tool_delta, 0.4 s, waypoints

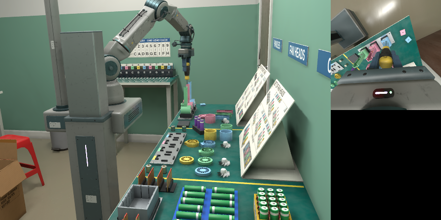R 117 230 1891, -1 100 0, 57 0 82, 31. Base. Camera 1285, -1 24 97, 100 4 0

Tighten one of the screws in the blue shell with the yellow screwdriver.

R499502502499500603469 B500500500
